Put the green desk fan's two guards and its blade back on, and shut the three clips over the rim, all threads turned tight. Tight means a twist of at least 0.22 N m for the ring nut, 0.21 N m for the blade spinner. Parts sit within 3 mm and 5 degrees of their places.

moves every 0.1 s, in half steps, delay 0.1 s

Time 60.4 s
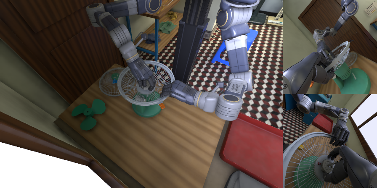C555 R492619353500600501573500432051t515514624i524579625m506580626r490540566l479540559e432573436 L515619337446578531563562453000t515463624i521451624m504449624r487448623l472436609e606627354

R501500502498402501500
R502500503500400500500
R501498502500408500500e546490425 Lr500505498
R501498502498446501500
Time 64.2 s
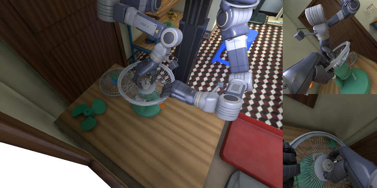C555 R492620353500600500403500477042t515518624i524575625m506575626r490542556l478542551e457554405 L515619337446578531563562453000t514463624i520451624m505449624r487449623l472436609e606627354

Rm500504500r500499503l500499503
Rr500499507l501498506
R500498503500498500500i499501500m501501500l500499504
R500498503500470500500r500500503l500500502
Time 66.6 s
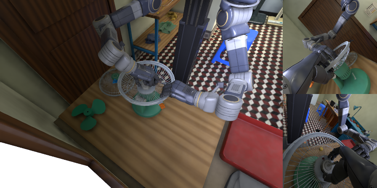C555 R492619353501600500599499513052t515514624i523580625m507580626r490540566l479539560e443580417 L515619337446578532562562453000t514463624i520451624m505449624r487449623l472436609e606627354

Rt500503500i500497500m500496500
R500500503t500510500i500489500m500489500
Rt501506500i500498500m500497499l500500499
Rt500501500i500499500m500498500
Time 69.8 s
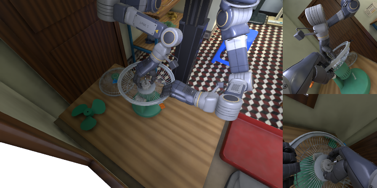C555 R492620353500600500403500477043t515518624i525576626m507575626r490543555l478542551e458553405 L515619337446578531562562453000t515463624i519451624m503449625r487449623l472437609e606627354

Rt500496500m500506499r500496504l501497503
Ri499503500m500503500r500499505l500499504
Rr500499503l500499503 Li499514493m500502499
R500500503500478500500r500500506l501499505
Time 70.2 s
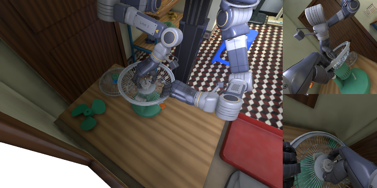C555 R492619353500600500403500476051t515514624i524580626m507580625r490541560l478540554e458553405 L515619337446578531562562453000t515463624i521451624m504449625r488449623l472437609e606627354

R500500503500438500500e463484538
R500498503500410500500r500499505l501500504
R500498503500402500500r500500502l500500502e435492574
R500498503500400500500
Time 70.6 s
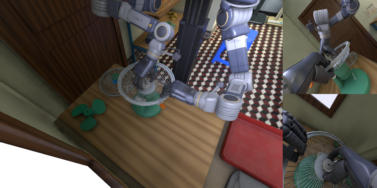C555 R492620353500600500433500426051t515514624i524580626m507580626r490540566l479539559e447551416 L515619337446578531562562453000t515463624i520451624m504449625r488449623l472437609e606627354

R500498503500400500500e438510587
R501498502499406498500
R501498502499414498500e465510564
R501498502499422498500
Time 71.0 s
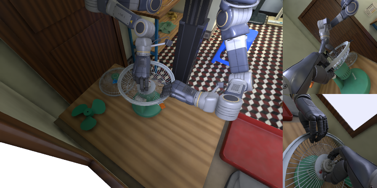C555 R492620353500600501490501401051t515514624i524580626m507580626r490540566l479539559e438553429 L515619337446578531562562453000t515463624i520451624m504449625r488449623l472437609e606627354

R500498500499426498500e478530537
R500500500499428498500
R500500500500428500500
R500500500500422500500e492610489
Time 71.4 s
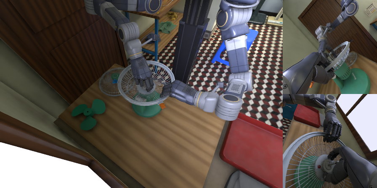C555 R492619353500600500550500413051t515514624i524580626m507580626r490540566l479539559e432562438 L515619337446578531562562453000t515463624i520451624m504450625r488449623l472437609e606627354

R501500502500418500500e507626472
R500504503500410500500
R500504503498404501500
R504500502498430501500
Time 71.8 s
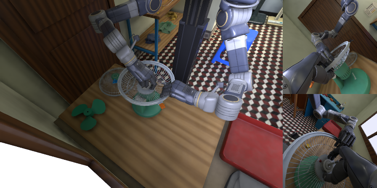C555 R492620353501600500593500463051t515514624i524580626m507580626r490540566l479539559e436582429 L515619337446578531562562453000t515463624i520451624m504450625r488449623l472437609e606627354

R504498502498470501500
hold
Rt500502501i500498500m500498500
Rt500510501i500490500m500489500
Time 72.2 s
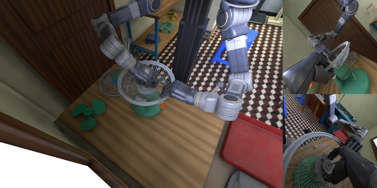C555 R492620353500600500597500476051t515514624i524580626m507580626r490540566l479539559e438582426 L515619337446578531562562453000t515463624i520451624m504450625r488449623l472437609e606627354

Rt500512500i500488500m500488500
Rt500512500i500487500m500487500
Rt500504499i500498499m500498499
Rt501518496i499493498m499493497r500500498l500501499
Rt503531490i498488496m499487494r500500497l501500497
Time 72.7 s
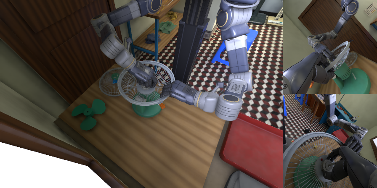C555 R492620353500600500597500476038t515518626i524571626m507572627r490540566l479539559e438582426 L515619337446578531562562453000t515463624i520451624m504450625r488449623l472437609e606627354

Rt503536487i498484495m499483493l501501497
Rt503534488r500500497
R501498502500506500500t503535488i497482495m500481493r500500497l501500498
R501498502500514500500i497482495l500500498
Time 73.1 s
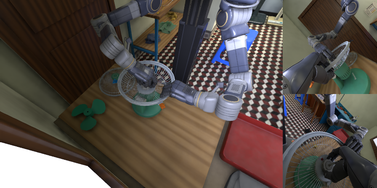C555 R492620353500600500597500476035t515521624i524571625m506572625r490540563l479540556e438582426 L515619337446578531562562453000t515463624i520451624m504450625r488449623l472437609e606627354

R501498502500526500500r500500497l500500498e490494517
R501498502500538500500
R501498502500544500500r500501497l500501498
R501498502500546500500
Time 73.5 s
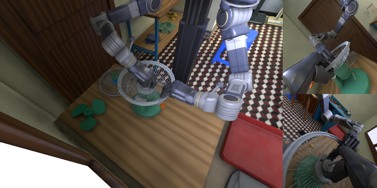C555 R492620353500600500589500454035t514521624i524571625m507572625r490540559l479540554e435581431 L515619337446578531562562453000t515463624i520451624m504450625r488449623l472437609e606627354

R500498500500546500500t506536487l500501498e488484524
R498498501500546500500r499501498
R497498500498548501500t511536488m498481493l500501499e490472520
R497498500498548501500
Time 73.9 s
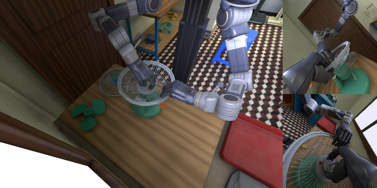C555 R492620353500600500572500430035t508521624i525570625m508573626r490541557l478541552e433579435 L515619337446578531562562453000t515463624i520451624m504450625r488449623l472437609e606627354

R497498500500548500500t516536488r500502499
R497498500500548500500e500462500
R498498501501550502500t520536487m498480492
R498498501501550502500
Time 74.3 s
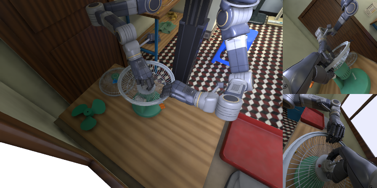C555 R492620353501600500541499409034t504522623i525569625m507573626r490543556l478542551e432570437 L515619336446578531562562453000t515463624i520451624m504450625r488449623l472437609e606627354

R500498503500536500500t523536487i496482495
R501498504500518500500
hold
hold
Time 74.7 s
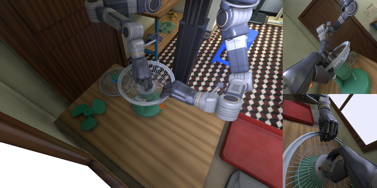C555 R492620353501600500522499403034t511522624i526570625m506572625r490543556l478542551e432568437 L515619336446578531562562453000t515463624i520451624m504450625r488449623l472437609e606627354

Rt512525494i497488497m500487496 L502498503500500500500t500480492i500509496m500501499r500503498l500502500
Rt503506499i499497499m500497499 Lt500495499i500502499m500501500r500501500l500501500
Rt500499500i500501500m500501500 Lt500501500i500499500m500499500r500499500l500499500
Rt500498500i500503500m500502500 Lt500502500i499498500m500497500r500498500l500497500
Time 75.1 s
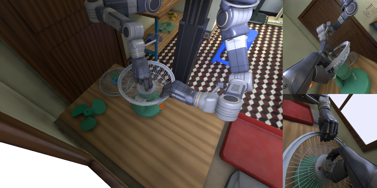C555 R492620353501600500522499402037t510520624i527571625m506573625r490543556l478542551e432568436 L515619336446578532562562452000t515465625i521450624m504449625r487448623l472436609e606627354

Rt501497500i499503500m500503500 Lt500503499i500497500m500496500r500496500
R500498503t501494500i499504500m500505500r500499501l500500501 Lt500504499i500493500m500492500r501495500l500495500
Rt503492500i499508500m500507500r500498504l501498503 Lt500512500i500484501m500485501r500485499l500492500
Rt503495500i498506500m500504500r500499503l500499503 Lt500514501i500480501m500481501r500479500l500487500
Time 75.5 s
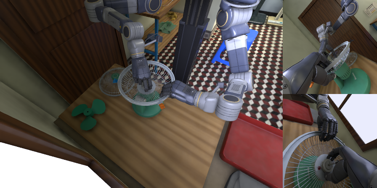C555 R492620353500600500521500402045t511516624i526575625m506577626r490543556l478542552e432568436 L516619336446578531562562453009t515468624i521445624m504443624r488444623l472432609e606627354

Rt503499500r500498506l501498505 Li500484501m500486501r500484499l500490500
Rr500500504 Lt500505500m500492500r500491499l500497500
Rr500500504l500500503 Li500496500
Rr500500502l500500502
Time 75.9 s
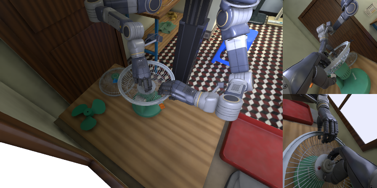C555 R492620353500600500521500402052t514513624i524580625m506580626r490541563l478540557e432568436 L516619336446578531562562453039t515480624i521426625m504426625r487425621l472423609e606627354

Rr500500502l500500502
Rr500500502
Rr500500502
Rr500499501
Rr500499501 L501498502
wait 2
R501498502
R501496502 L501498502
R500490503
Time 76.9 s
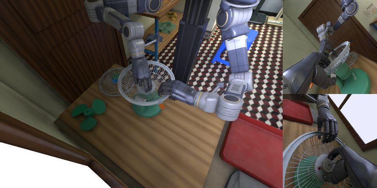C555 R492620353500600500521500402052t514513624i524580625m506580626r490540566l478539559e432568436 L516619336446578531562562453040t515481624i521426625m504426625r487425621l472423609e606627354

R500482503t501498500i500502500m500502500 L503496500
R497468502500506500500 L506492501
R490454503500514500500 L509486498
R475446504500522500500t500499500e502464509 L518476494
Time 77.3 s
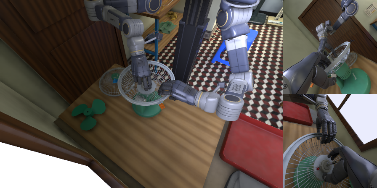C555 R492616353500600500519500402054t515512624i524581625m506582626r490540566l478539559e432566437 L516618336446578531562562453040t515481624i521426625m504426625r487425621l472423609e606626354

R460446503500528500500e500458517 L524466489
R438452501500536500500e500464523 L530460487498498497500
R430462500500536500500e498474524 L530464487498496497500
R458478501500520500500 L518478494
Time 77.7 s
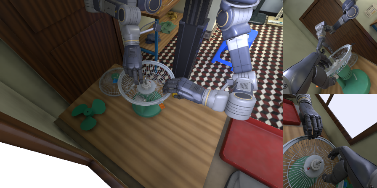C555 R480604353500600500494500400056t515511624i524582625m506582625r490540566l478539559e432556442 L522610333447579530564561453040t515481624i521425625m504426625r487425621l472423609e609623351

R488492501
hold
R501500502
hold
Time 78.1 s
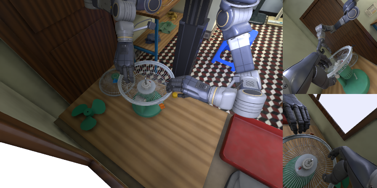C555 R477602353501600500489500401056t515511624i524582625m506582625r490540566l478539559e432556442 L523609332446579530564561453040t515481624i521425625m504426625r487425621l472423609e610622351

hold
hold
R501502502 L500500503
R501502502500502500500
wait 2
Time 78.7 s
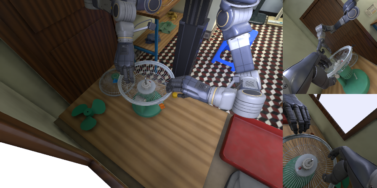C555 R477602353500600500488500401056t515511624i524582625m506582625r490540566l478539559e432556442 L523609333446579530564561453040t515481624i521425625m504426625r487425621l472423609e610622351

hold
Lt500505501i501494502m500497501r500503499
Lt500515502i501486502m501488502r501516492l502509499
Lt500525500i502476500m501477501r502532473l506529487
Lt500526498i502477498m502473499r502531455l507536468
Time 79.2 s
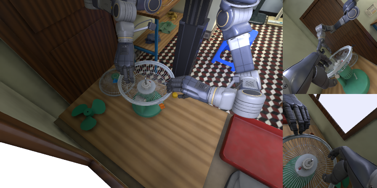C555 R477602353500600500488500401056t515511624i524582625m506582625r490540566l478539559e432556442 L523609333446579530564561453067t515494626i522411627m505414627r488443612l475435607e610622351

Li502485498m502479498r502517455l504527456
Li501492498r501504475
hold
Lm500499500r500500498
